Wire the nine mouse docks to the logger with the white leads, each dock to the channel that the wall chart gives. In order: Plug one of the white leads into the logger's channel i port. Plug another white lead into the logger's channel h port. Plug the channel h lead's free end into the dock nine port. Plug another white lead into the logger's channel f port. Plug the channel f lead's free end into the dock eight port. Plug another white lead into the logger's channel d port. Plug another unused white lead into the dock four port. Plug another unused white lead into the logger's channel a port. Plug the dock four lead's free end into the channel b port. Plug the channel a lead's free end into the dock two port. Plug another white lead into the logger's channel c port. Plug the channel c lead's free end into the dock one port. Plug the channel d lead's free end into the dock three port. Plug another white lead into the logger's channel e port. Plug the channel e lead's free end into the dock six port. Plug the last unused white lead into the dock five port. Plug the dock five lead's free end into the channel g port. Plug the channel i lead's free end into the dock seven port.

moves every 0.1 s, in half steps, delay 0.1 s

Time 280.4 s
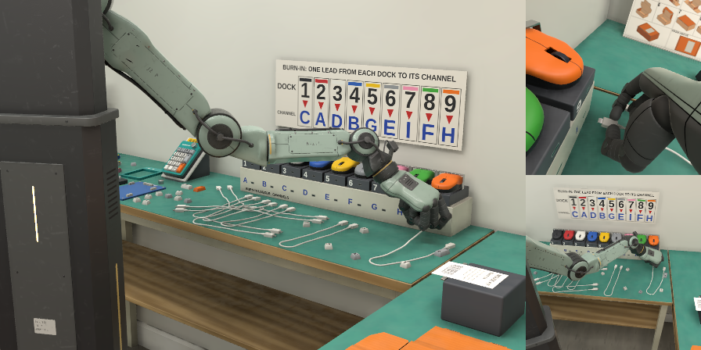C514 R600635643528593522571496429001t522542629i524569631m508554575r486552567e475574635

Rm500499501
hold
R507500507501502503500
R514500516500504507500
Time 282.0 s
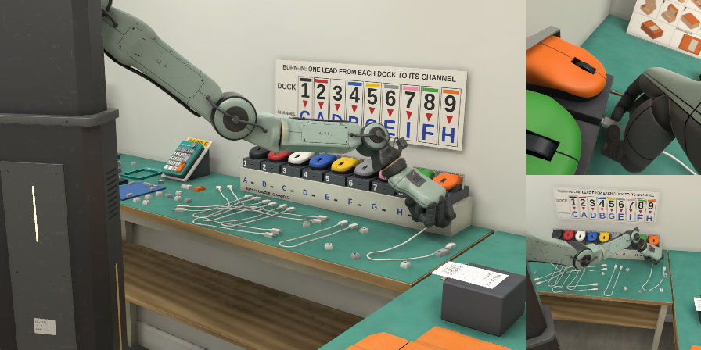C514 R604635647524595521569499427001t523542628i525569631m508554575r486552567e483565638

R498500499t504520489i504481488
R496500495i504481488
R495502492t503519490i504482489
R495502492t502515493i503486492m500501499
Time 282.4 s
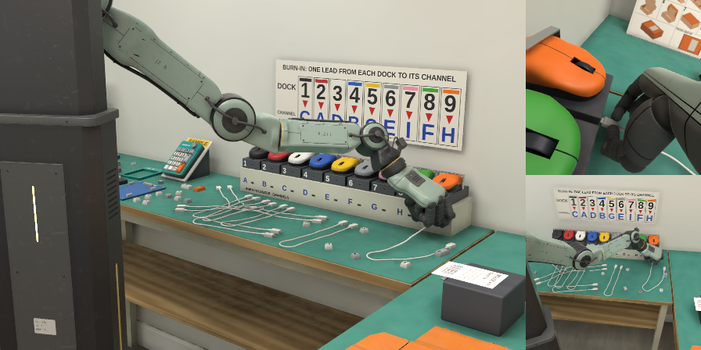C514 R603635647524595522569499428001t523542629i524569631m508554575r486552567e482567638

R496500495t501510495i502490494r500501499
Rt501509496i502491495
hold
Rm500499501r500499501
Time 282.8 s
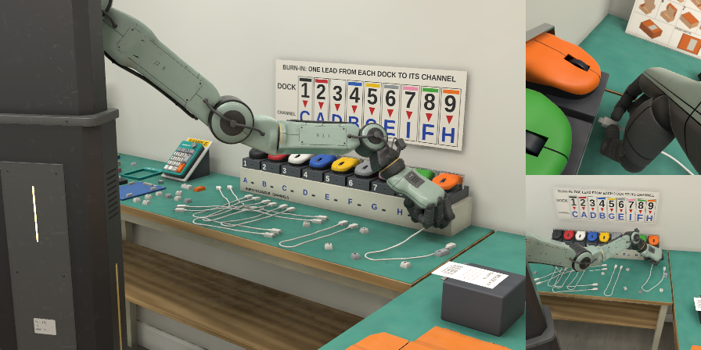C514 R603635646524595521569499428002t523542629i525569631m508555575r486553566e482567637

R500498500500498500500
R501498503498492499500
R501498506499488497500
R503498507499490497500
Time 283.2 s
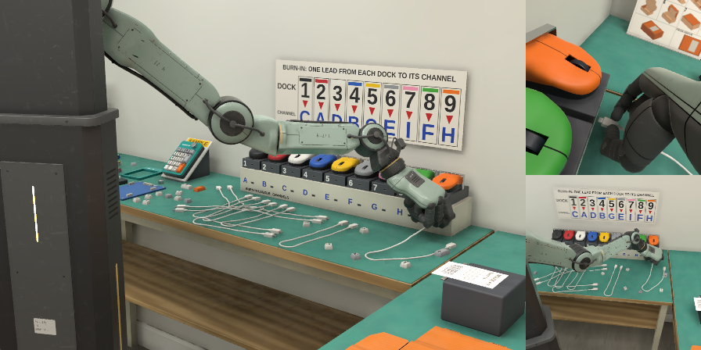C514 R603635647524595522572498430001t523542629i525569631m508554575r486552567e481568637

R504498505
R504500505
R506500506
Rt502511495i502489494
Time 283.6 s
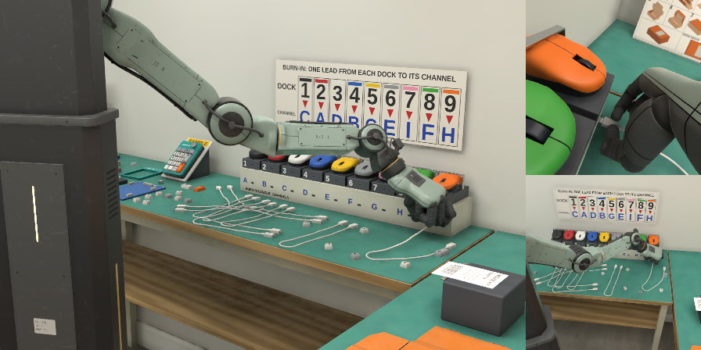C514 R604635647524595522574497433001t523542629i525569631m508554575r486552567e482567637

Rt502513493i502487492
Rt503515492i503485491
Rt503517491i503483490
Rt503518490i502481488
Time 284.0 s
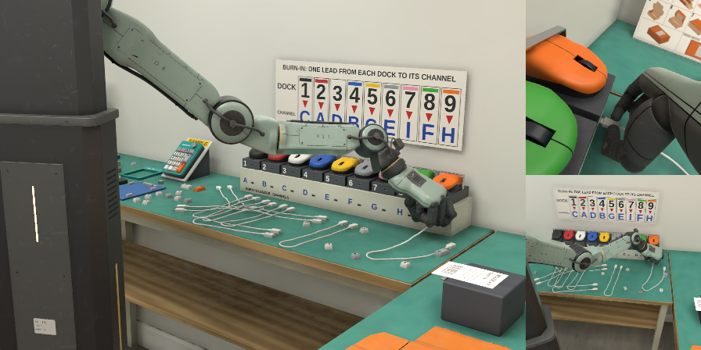C514 R604635647524595522574497432000t523543628i531569631m508554575r486552567e482567637

Rt504519489i497481487
hold
R502500504503506499500t505518490i504483489
R503502507504510498500t505520489i504481488
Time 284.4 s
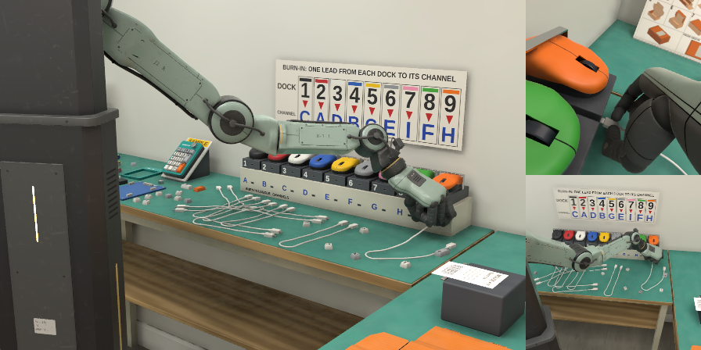C514 R604634648524594523573498432001t522542629i524569631m508554576r486552567e482567637

R505500510504508498500
R507500512
R508500513
R508498513
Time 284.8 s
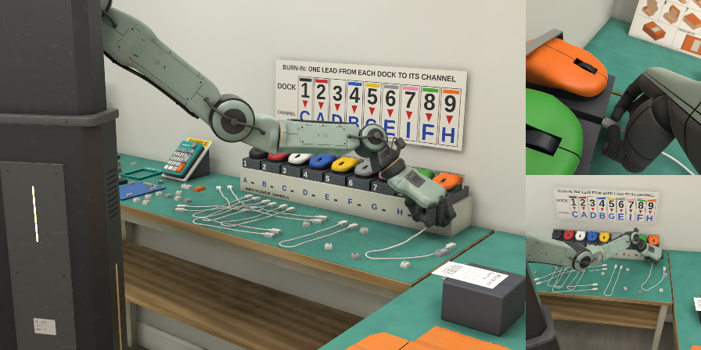C514 R604635648526594523570499428001t522542629i525569631m508554576r486552567e483566638

hold
hold
hold
R503500507t504514493i502486492
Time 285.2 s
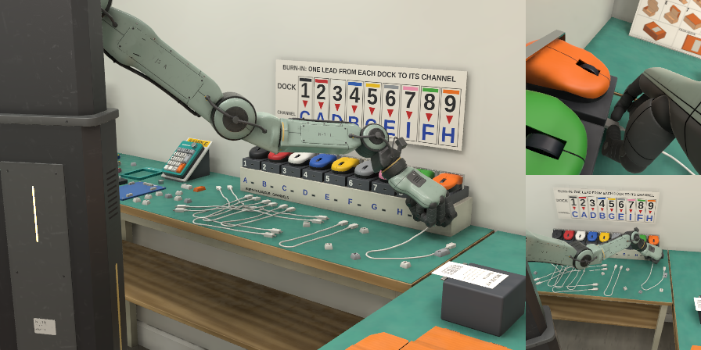C514 R605635649526594523570499428000t521542629i525570631m508554576r486552567e483565638

R501500506t501504498i500496498
R500500504t500499500i501500500
R499500502i500501500
R497500501t500498500
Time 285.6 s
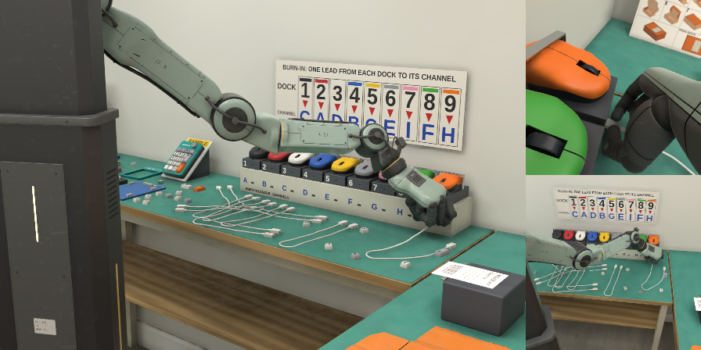C514 R605634649526594524570498429002t521542628i524570631m508554576r486552567e483566638

R496498499i500501500
R497490498t500496500i500503500
R496480495t501493500i500508499m500499505r500498504
R488480478499500502500t501493501i499509499m500498508r500497507
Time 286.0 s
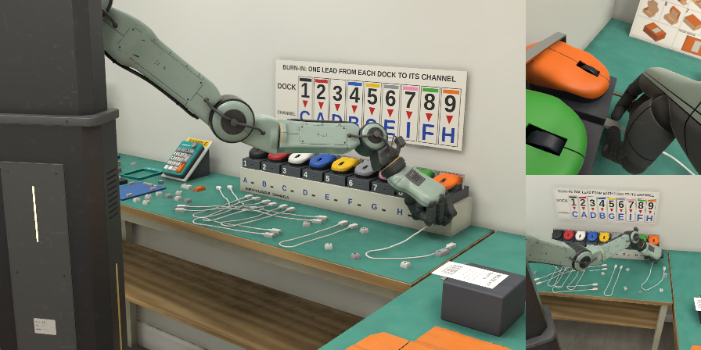C514 R604633649526594524570498429006t521539628i524573631m508554576r486552567e481568638

R476490456498502503500t501496500i499506499m500499510r500498509
R466500435498502503500i499501500m500500507r500499507
R460502422498502503500m500501506r500500505
R456504414497502505500r500500503
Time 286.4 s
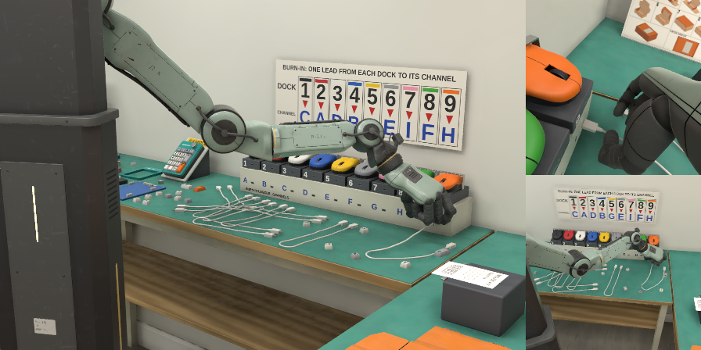C514 R597631635524595521569499428014t522534628i523579631m508552587r486549577e474576632

R454504413497500505500r500500502
R456506414497500505500
R456506414497502505500
R456504414497502505500m500500501
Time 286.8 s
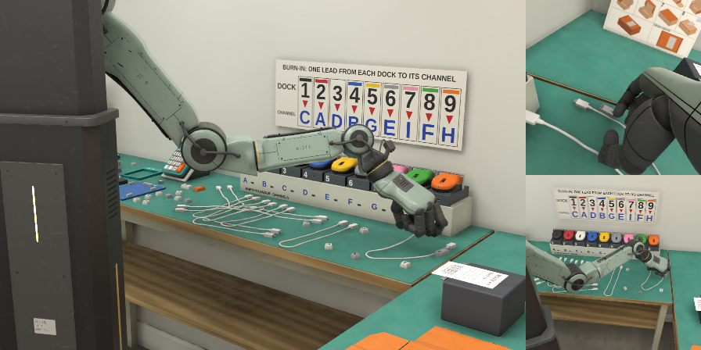C514 R587632616521596519569500427014t522534628i523579631m508553589r486549579e465583624

R457504415497502505500
R462504426497502505500
R470504443
R485502469499502502500
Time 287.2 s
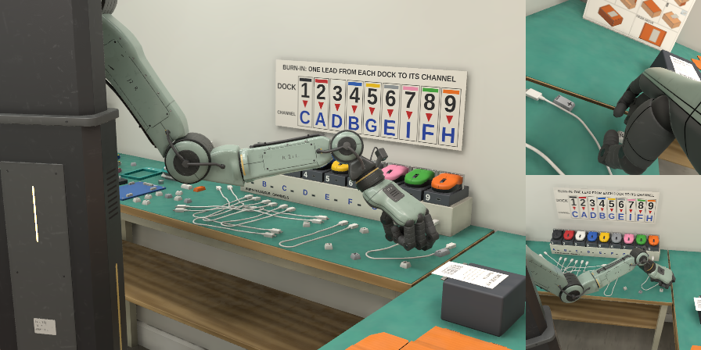C514 R579633600518597517568500427014t522534628i523579631m508553590r486549579e459587618

hold
hold
R499500502
R498504499t500498501i500502500
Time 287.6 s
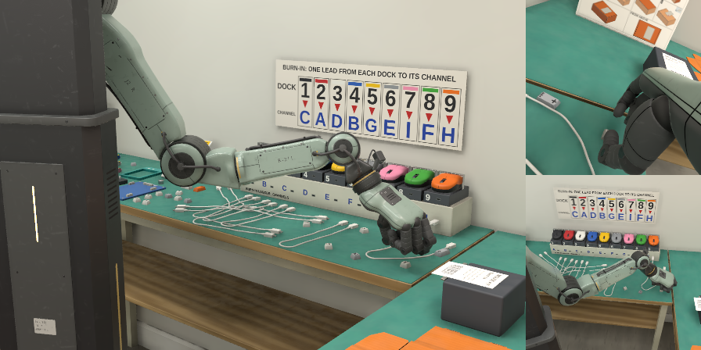C514 R578633599518597517567500426014t522534628i523579631m508553590r486549579e459587618

R497522501500498500500
R497538501t500498500
R497540501500498500500
R498532499
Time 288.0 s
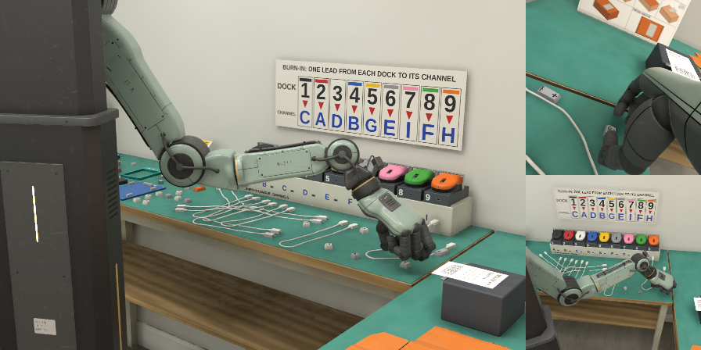C514 R578639599518597517568500427016t522532629i523581631m508553590r486549579e458587618

R500516500498498499500
R500504500
R499500502500500500500
hold
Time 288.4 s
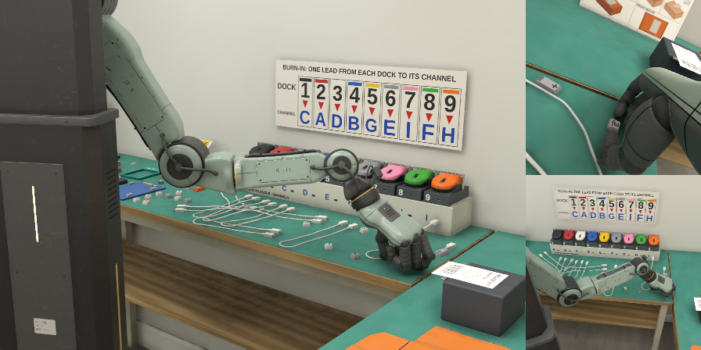C514 R577642598518597517569500428017t522532628i523581631m508553590r486549579e458587618

Rt500501500i500498500
Rt500505500i500495500
hold
Ri501495500
Ri501495500
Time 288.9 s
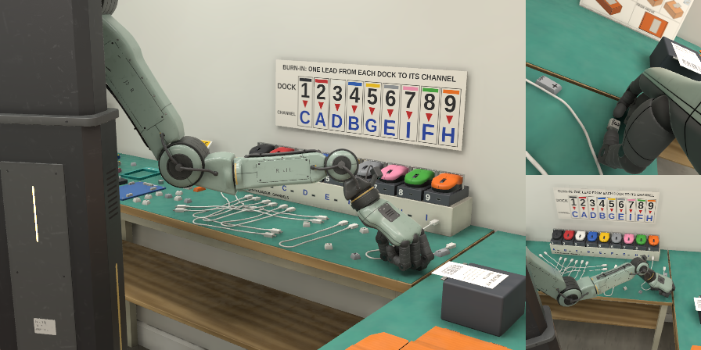C514 R577642599518597517569500428010t522536628i523577631m508553590r486549579e458587618

Rt500501500i501495500
Rt500502500i500495500
Rt500503500i500495500
Rt500503500i500495500
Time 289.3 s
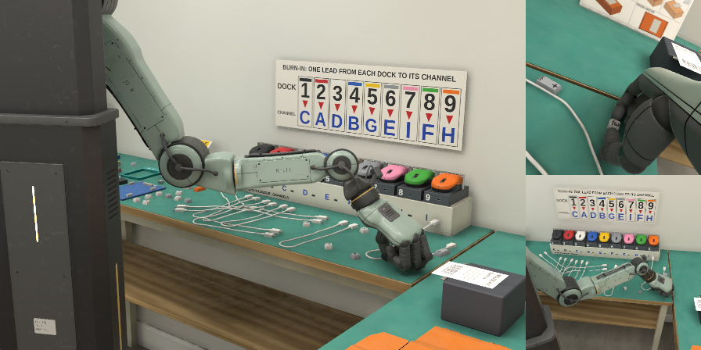C514 R577642599518597517569500428005t522538629i524570631m508553590r486549579e458587618

Rt500499500i500499500
Rt500501499i500498498m500500499r500500499
Rt501504498i501496497m500499496r500500497
Rt501505498i501495497r500500496
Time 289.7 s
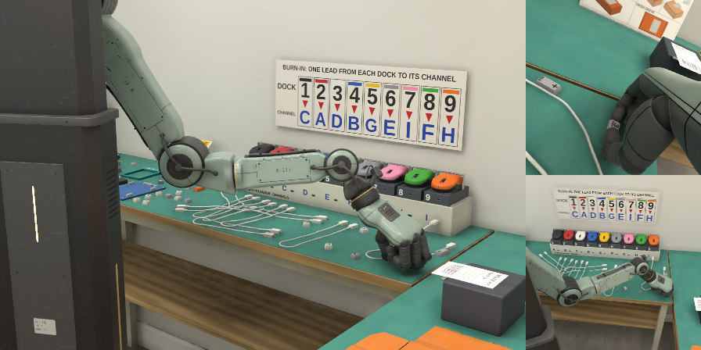C514 R577642599518597517569500428005t522538629i524570631m508553589r486549578e458587618

Rt501505498m500500496
Rt500507497i501493497m500500496r500500497
Rm500500496r500500497
R500498500m500500496r500500497
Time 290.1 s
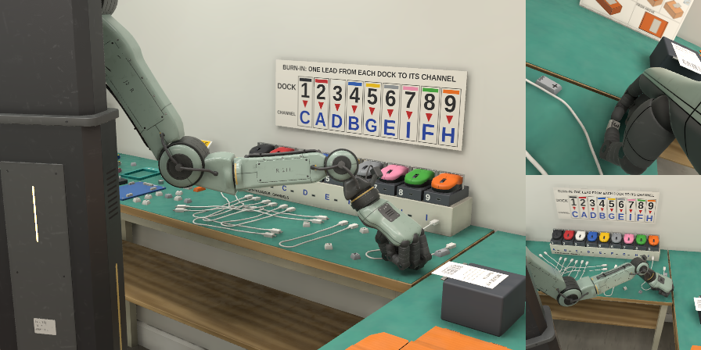C514 R577642599518597517569500428004t522538629i524570631m508552583r486549574e458587618

R500490500500494500500m500500496r500501497
R500482500500488500500m500500496r500501497
R498486499500480500500
R498496499500472500500m500501497r500501497
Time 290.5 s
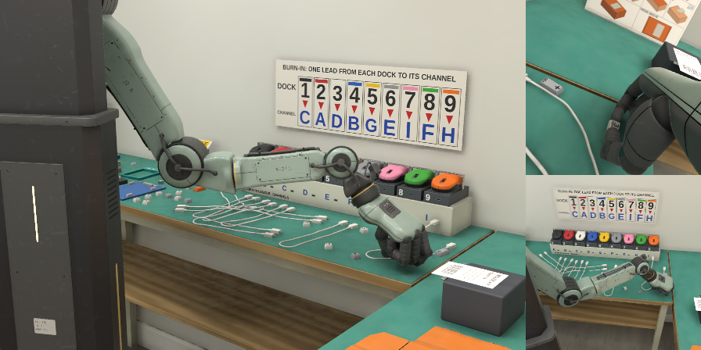C514 R577639599516597518575500434004t522538629i524570631m508552578r486550570e457588617

R498500499500468500500
R498498499500466500500
R498498499501466498500m500501499r500501499
R497498501501466498500
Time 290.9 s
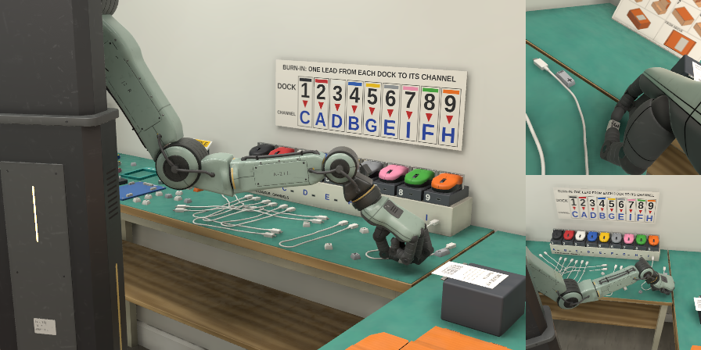C514 R577639599511597521589500455005t522538629i524570631m508554576r486551568e457587613

R497500501500466500500
R497500501502466501500
R498500499502466501500
R498500499500468500500
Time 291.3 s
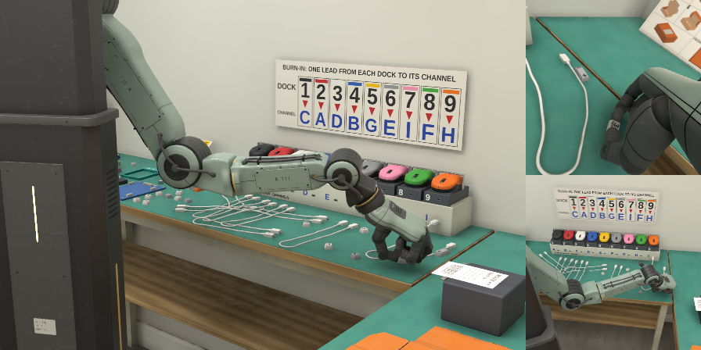C514 R576639599505597523598500480005t522538629i524570631m508554576r486551568e460585609

R497500501500470500500
R497502501502472501500
R500506500503480499500
R498514499500488500500
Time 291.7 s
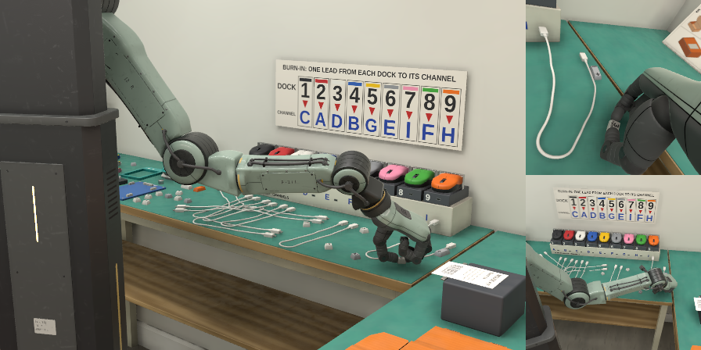C514 R576640599500597524600500500005t522538629i524570631m508554576r486551568e463582606

R500512500500494500500
hold
R499500502
hold
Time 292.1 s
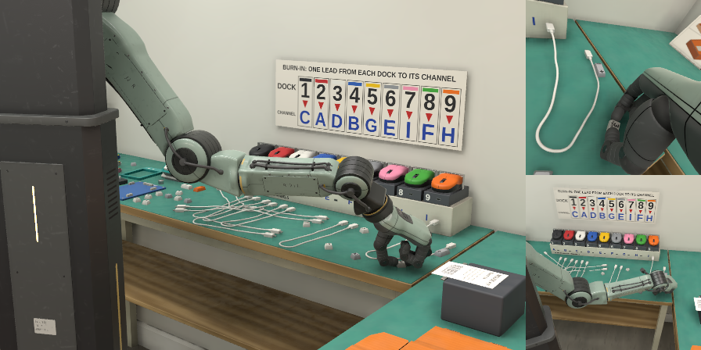C514 R575642599499597524600500503005t522538629i524570631m508554576r486551568e464582605

hold
Rt501506498
Rt501503499i501497498
Rt500500499i500500501
Rt500499500i500501500
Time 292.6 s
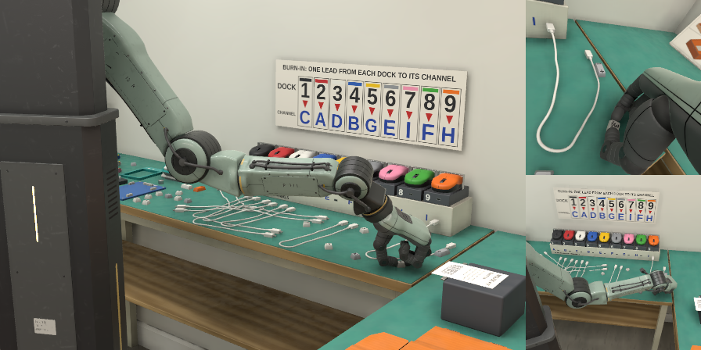C514 R575642599499597524600500503005t522538629i524569631m508554576r486551568e464582605

hold
Rt500498500i500502499
Rt500498500
Ri500503500m500499502r500499502
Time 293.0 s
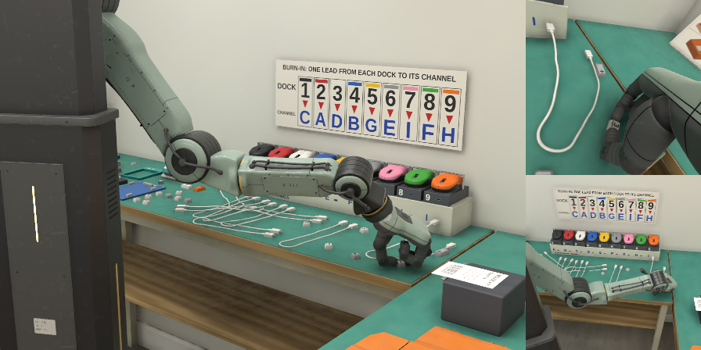C514 R575642599499597524600500503007t522536628i524571631m508554576r486551568e464582606

Rt500501500i499503500m500499506r500498506
Rt500502500m500498509r500499506
Rt500503500m500499509r500499507
R500496500m500500507r500499506
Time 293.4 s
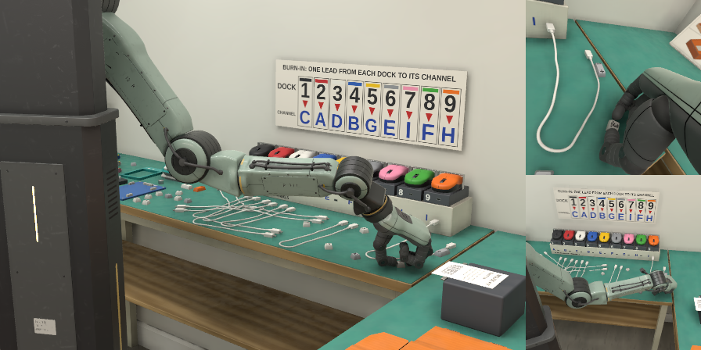C514 R575642599499597524600500503008t522537628i524574631m508552583r486550573e464582606

R500488500m499500505r500499505
R500482500
R500478500
R495480511500504500500r500500501
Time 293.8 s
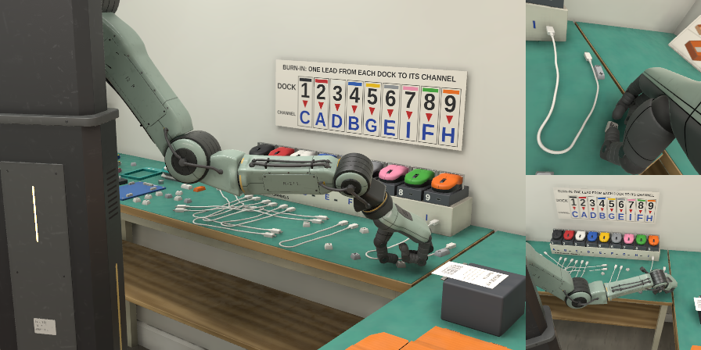C514 R575639599499597524600500503006t522538628i524575631m508552589r486549579e464582606

R487484532502512501500
R476488556503522502500
R466492574503530502500
R463494583503534502500
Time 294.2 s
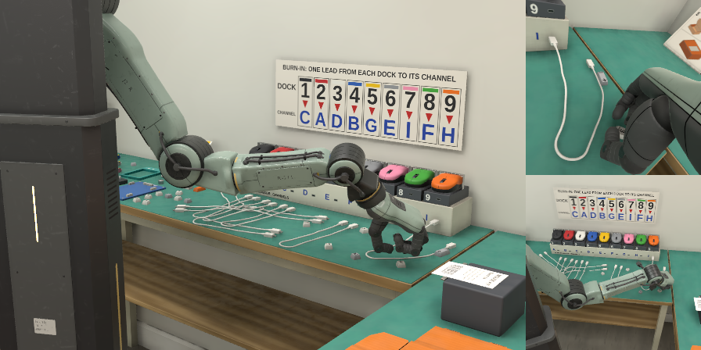C514 R572636608502597526600501490006t522538628i524575631m507552589r486549580e455588613

R463496586504534501500
R463496586506534502500
R463496586506534502500
R462496588504534501500
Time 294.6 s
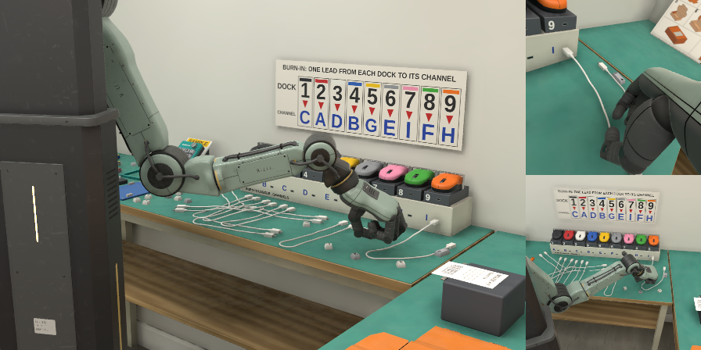C514 R564634627508596528593502464006t522538628i524575631m507552589r486549580e443594623

R462496588504534501500
R462496588506534502500
R465494587507536500500
R463496586506534499500
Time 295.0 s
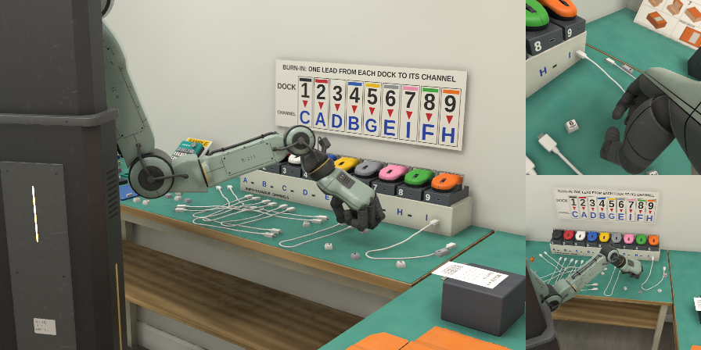C514 R556633646516595528580504441006t522538628i524575631m507552589r486549580e436597630

R464496584504532501500
R468496575504530501500
R475496560504524501500
R486498541502514501500
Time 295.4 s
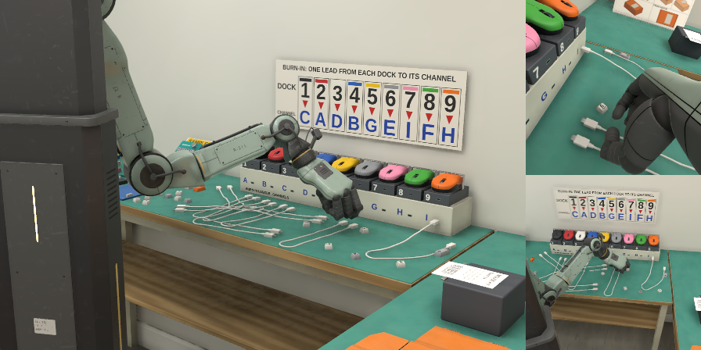C514 R549632663525593526564505423006t522538628i524575631m507552589r486549580e435596636

R495500518502506501500
hold
hold
hold
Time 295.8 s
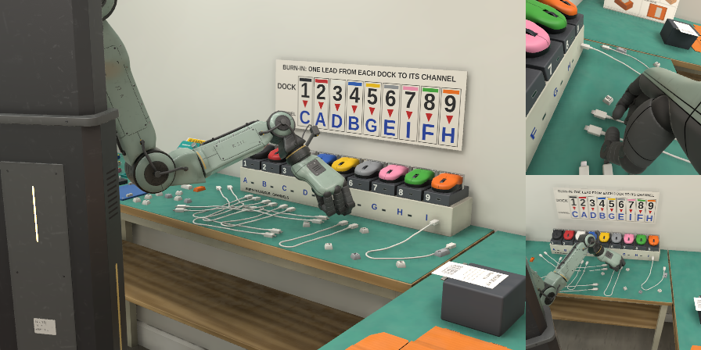C514 R547632667526593526560506420006t522538628i524575631m507552589r486549580e435596637

R510518511
R520536520500498500500
R519540519
R511530512500496500500
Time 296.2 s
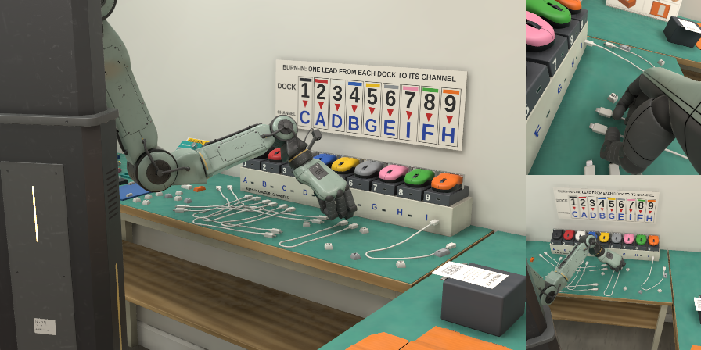C514 R550637669525593526561506421006t522538628i524575631m507552589r486549580e438595639

R497516512500488500500
R486504515500480500500
R477500516500476500500
R480502516501478498500
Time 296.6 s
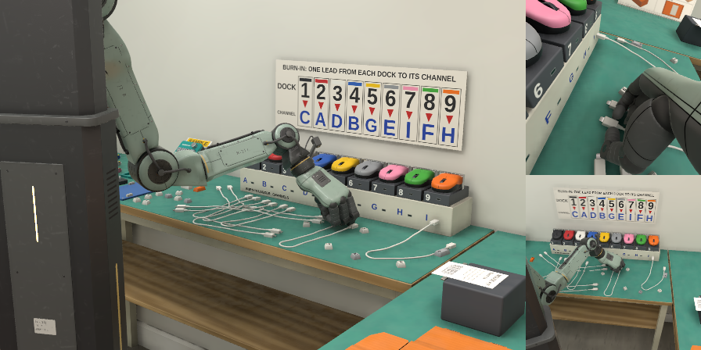C514 R549640673522593528569506428006t522538628i524575631m507552589r486549580e435596637

R490508508
R500512500
hold
hold
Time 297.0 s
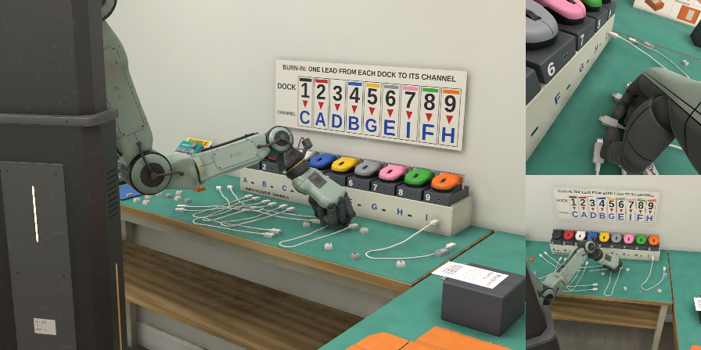C514 R547642674520593530574506433006t522538628i524574631m507552589r486549580e433597636

R500502500
hold
Rt500501500i500498500
R500500500t500504500i500495500
R501500498
Rt500504500i500495500
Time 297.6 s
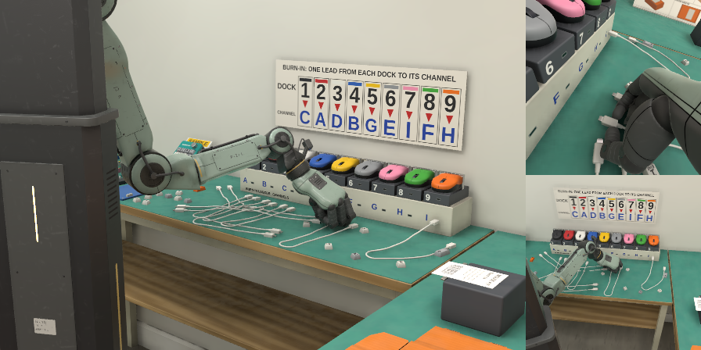C514 R547642674520593530574506433003t522540629i524572631m507552589r486549580e433597636

Rt501501499i501497499
R500500500t501509495i502490494m500500497r500500497
R500498500t502517490i503484489m501500496r500500496
R500490500i503483490
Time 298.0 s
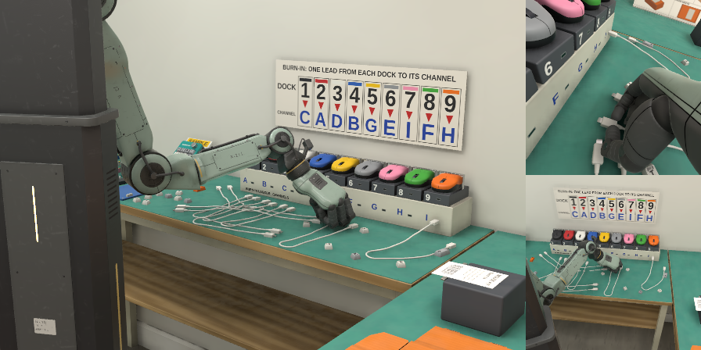C514 R547642674520593530574506433000t522542628i525570631m508552588r486549578e433597636

R503480499t502514494i502486492m500500496r500500497
R513466494500502500500t501509496i497490495m500500496r500500497
R525454487t501508497i497491496m500500496r500500497
R543444478498502499500i498491495m500500496r500501497
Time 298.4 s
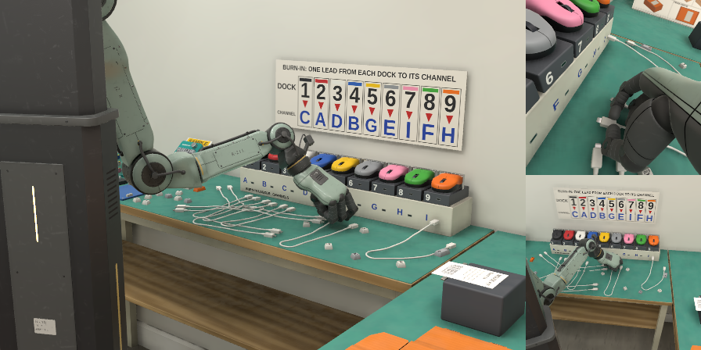C514 R549636673521593530573506432000t522543628i527570631m508552583r486549574e436596637

R560440470497502498500t502508496m500500496r500501497
R568438465497502498500
R572448463497502498500m500501497r500501497
R573486461495504497500
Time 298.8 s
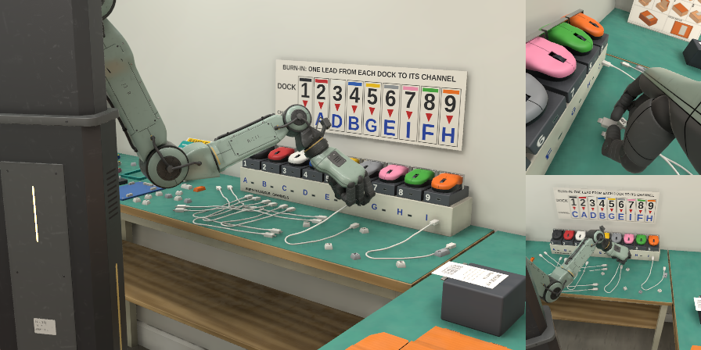C514 R562623666522593528573504431000t522542628i525570631m508552578r486550571e448591639

R574524462496504495500t502510495i501490494m500501498r500501497
R571548465496504495500t503512494i502488493m500501499r500501498
R565552466t503514493i502486492
R549544472498502496500t503516492i503484491
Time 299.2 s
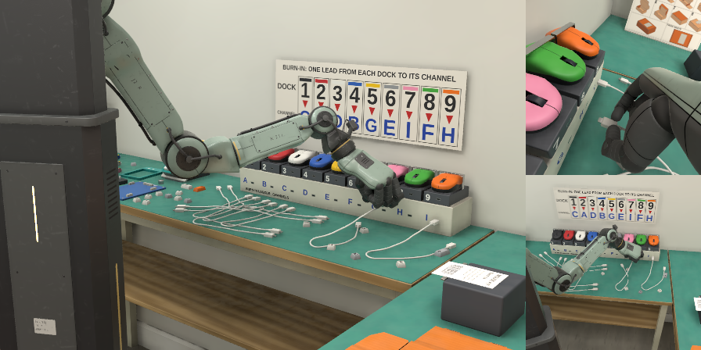C514 R578629658524594525571500429001t522542628i525570631m508554576r486551568e459586638

R535530480t503518490i503483489
R517516489t503520489i504481488
R504504498499502497500
R499502502t503519490
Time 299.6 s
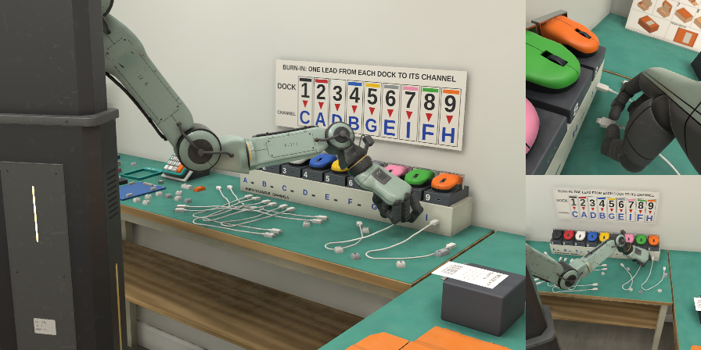C514 R585634654526594524570499429000t522542628i527569631m508554576r486551567e462583638

Rt504515492i502485491m500501499r500501499
Rt504511495i502488494m500501498
Rt503510495i500490494
Rm500499500
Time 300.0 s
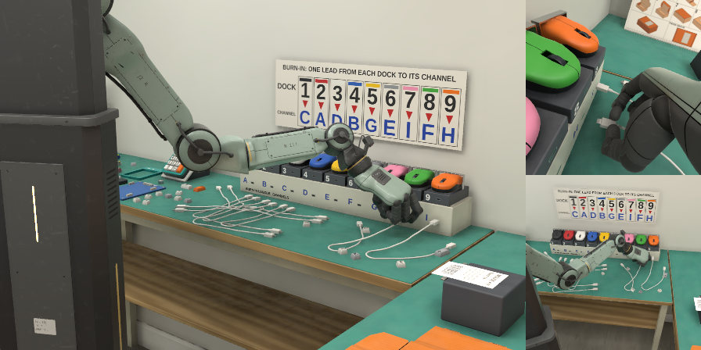C514 R585635654527593524570498428000t523542629i527569632m508555575r486552567e462583638

hold
hold
R508498510501498498500
R516496520504496498500
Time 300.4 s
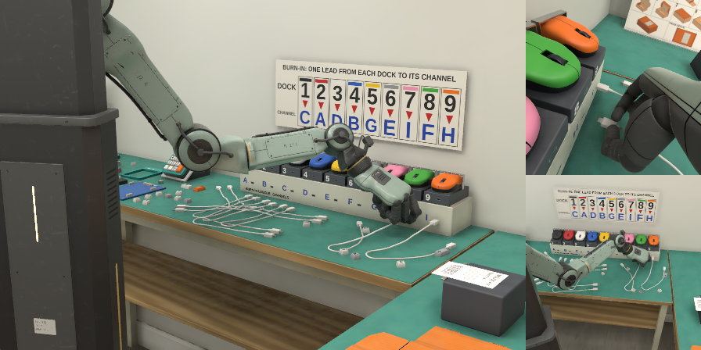C514 R585635654527593524570498429001t523542629i524569631m508554575r486552566e463583638

R516496520
R512496515
R510498511
R507500507
